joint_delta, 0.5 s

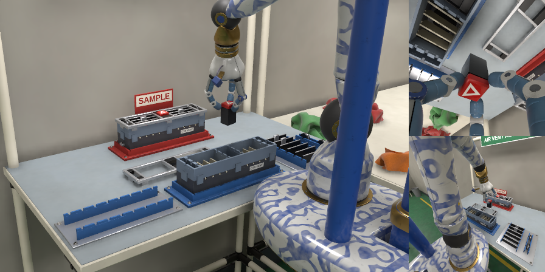R joints -31 -3 -11 123 -18 56 24, 400 55 190, 16 -20 -97, 98 10 15, 33, tips 0 -26 146, 22 12 146, -20 11 146. Torso joints 525. Base. Camera -511 832 563, 74 -57 -37, -60 -80 2

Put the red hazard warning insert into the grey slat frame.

R443466593581500507704485t500505498i493496497m507496497 B500500500
